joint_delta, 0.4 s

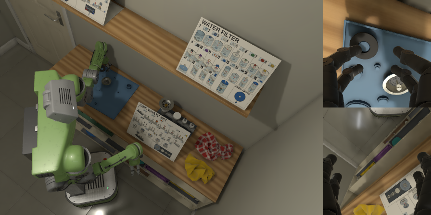R joints -11 -54 94 78 105 164 27, 363 -140 202, 1 0 -100, 0 100 0, 126, tips 18 -74 147, 18 74 147, -18 74 147, -18 -74 147. L joints 73 34 29 25 146 108 -136, 247 735 61, -1 -1 -100, 88 -48 0, 50, tips 18 33 147, 18 -33 147, -18 -32 147, -18 33 147. Torso joints 778. Base. Camera 274 -549 1775, 19 43 -88, 97 -20 12

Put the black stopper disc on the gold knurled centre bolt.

R500500500499500500500500i500500500m500500500 L527571418476530439544499t500500500i500500500m500500500r500500500 B500500500
